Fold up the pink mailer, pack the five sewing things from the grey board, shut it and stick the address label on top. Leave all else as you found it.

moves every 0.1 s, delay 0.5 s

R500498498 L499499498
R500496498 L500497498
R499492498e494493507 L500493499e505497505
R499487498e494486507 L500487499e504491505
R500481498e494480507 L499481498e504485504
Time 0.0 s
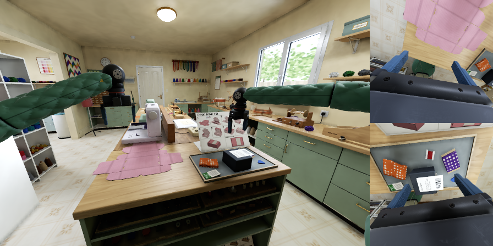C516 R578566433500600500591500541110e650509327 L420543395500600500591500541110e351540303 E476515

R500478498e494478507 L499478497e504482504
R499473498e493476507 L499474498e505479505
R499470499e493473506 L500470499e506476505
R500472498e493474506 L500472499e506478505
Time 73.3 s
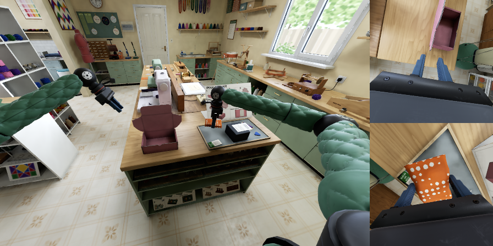C537 R543630419500600500521500598084e646579345 L405595406550586507519496402030e326576289 E486536

hold
hold
hold
hold
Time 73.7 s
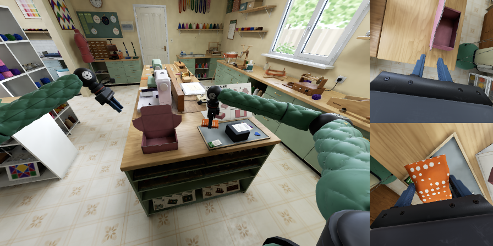C537 R540629418500600500521500598085e645580346 L405595406550586507519496402030e327576289 E486536

R475496488500496500500
R451494476500493500500
R437494472500491499500
R437494474500491500500e458507529
R437496477500492500500e455506529
R437497480500492500500e450508529
R438499484500491500500e446510528
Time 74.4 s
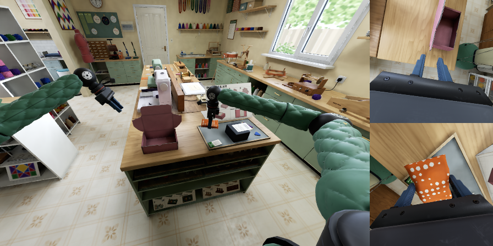C537 R537629417500600500519500598084e643580347 L405595406550586507519496402030e326576289 E486536

R436500486500491501500e444509526
R435501487500491501500e439507525
R435501488500492501500
R435503489501492500500
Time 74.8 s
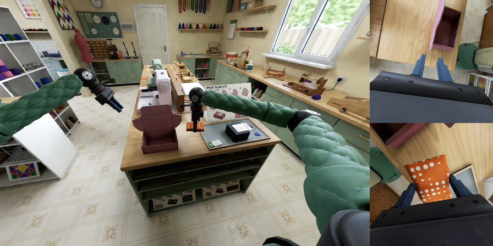C537 R511628406501600500507500600084e627583358 L405595406550586507519496402030e327576289 E486536

R439505490501492500500
R448507492500493501500
R460511494500496501500
R475520498500498501500
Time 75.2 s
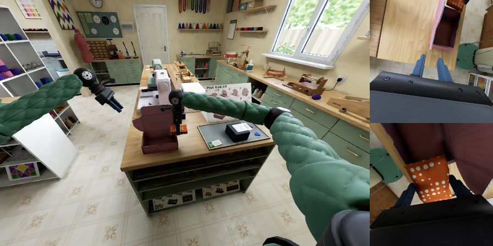C537 R484628400501600500494500600085e606585369 L405595405550586507519496402030e327576289 E486536

R485530500e479513500
R494544501
R498553500
R500545499
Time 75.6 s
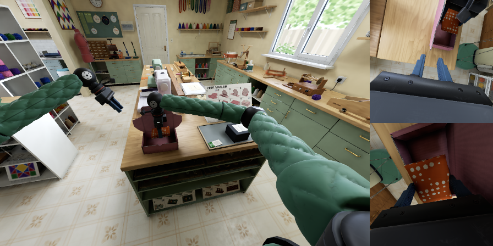C537 R458631396501600500483500598085e582588375 L406595405550586507519496402030e328576289 E486536

R501525499
R501508499501500500500
R502502499
hold
